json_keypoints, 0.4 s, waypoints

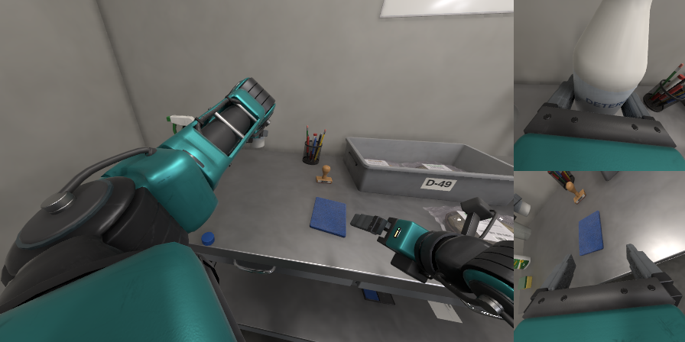R 453 142 107, 46 65 -61, 51 -75 -41, 94. L 554 746 146, 81 48 -33, 53 -85 5, 75. Camera 91 75 416, 49 71 -51, 82 -57 0
{"right": {"points": [398.2, 64.6, 179.8, 424.3, 185.1, 130.2, 482.6, 99.1, 83.2]}, "left": {"points": [456.9, 687.9, 185.2, 579.5, 705.5, 148.7, 529.2, 786.4, 143.6]}}

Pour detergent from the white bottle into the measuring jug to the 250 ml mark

{"right": {"points": [398.1, 64.2, 180.1, 424.2, 184.7, 130.5, 482.5, 98.7, 83.5]}, "left": {"points": [474.8, 726.1, 174.0, 585.5, 780.8, 142.4, 521.5, 836.9, 131.7]}}
